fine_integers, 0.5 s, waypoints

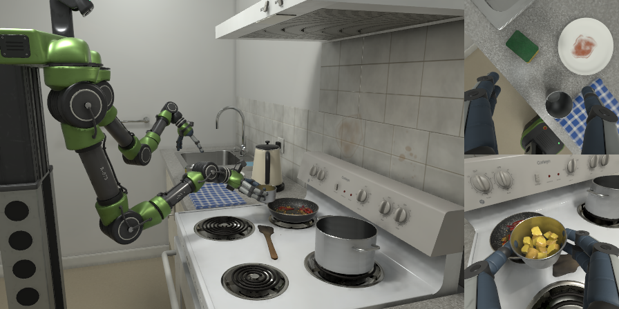R 676 -29 1044, 85 -34 -41, -37 -93 0, 69, tips 0 -47 145, 12 41 146, -12 38 147. L 520 673 1085, 25 25 -94, 70 -71 0, 126, tips 0 75 145, 12 -74 147, -12 -74 147. Camera 212 -1254 1467, 27 94 -21, 96 -27 0
67626,-2899,104422,24341,-4642,15732,6938,0,-4718,14503,1151,4089,14647,-1152,3771,14664,51959,67317,108453,-27429,-11226,-4984,12610,0,7520,14542,1152,-7410,14652,-1151,-7410,14652

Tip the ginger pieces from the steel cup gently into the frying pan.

72573,1534,103812,25030,-7938,13532,5453,0,-2294,14218,1152,2108,14332,-1151,1797,14345,51968,67318,108458,-27419,-11224,-5004,12610,0,7520,14542,1152,-7410,14652,-1151,-7410,14652
